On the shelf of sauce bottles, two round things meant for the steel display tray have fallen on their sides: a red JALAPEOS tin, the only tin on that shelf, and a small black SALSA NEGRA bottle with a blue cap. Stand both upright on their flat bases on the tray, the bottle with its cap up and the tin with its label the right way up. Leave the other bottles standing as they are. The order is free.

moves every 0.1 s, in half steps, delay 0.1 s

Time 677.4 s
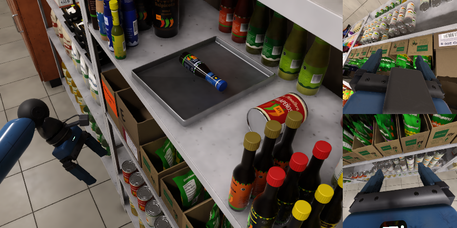C544 R497690286563565541550506414094e384644237 L446691396560579486515506599094e374659335

hold
L500494502506504502500
L502484508516510504494
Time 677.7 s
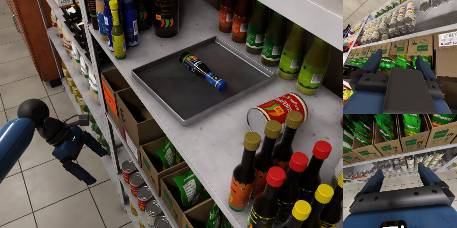C544 R497690286563565541550506414094e384644237 L446690397559580488517503598094e374659335

L506472514528518506500
L506462518538526508488
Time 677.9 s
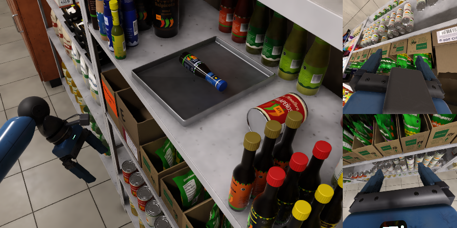C544 R497690286563565541550506414094e384644237 L446688398557582491522495597092e374659336

L506456522544532513500
L506452524548534515494
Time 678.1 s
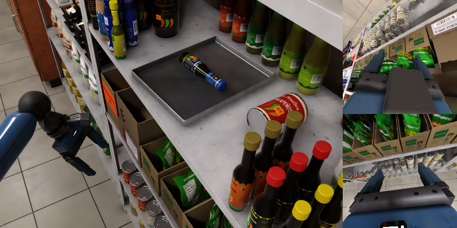C544 R497690286563565541550506414094e384644237 L447683400552585499534480592082e374659338

L506450524548534517500
L504450524546536517494
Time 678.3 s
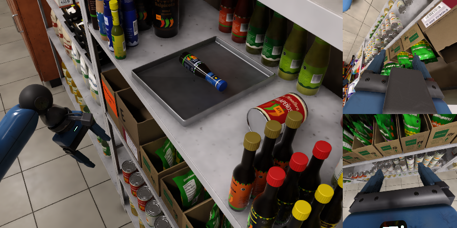C544 R497690286563565541550506414094e384644237 L447676404546588511551464578070e375660341

L506450524546536519500
L506450524544536521494
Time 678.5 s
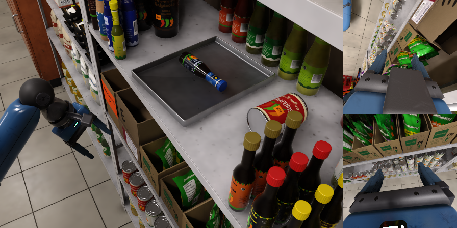C544 R497690286563565541550506414094e384644237 L448672406542589518561458567070e377660343

L506448524544536523500
L506448522544536525500
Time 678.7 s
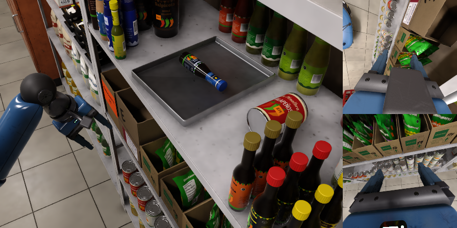C544 R497690286563565541550506414094e384644237 L448666408538589527573453550064e379660346

L506446522542536527500
L508444522542536527500
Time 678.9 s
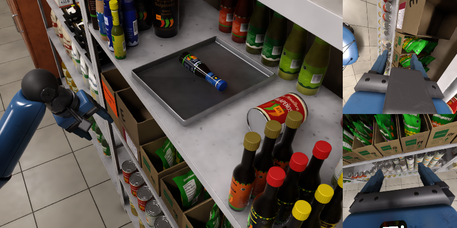C544 R497690286563565541550506414094e384644237 L449659411532586539585456527064e382660349

L510444522542536529500
L512442520542536533500
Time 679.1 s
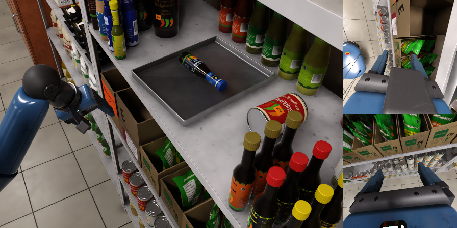C544 R497690286563565541550506414094e384644237 L450653414529583548593463508064e386660352

L516440520540536534500
L518440518538536536500
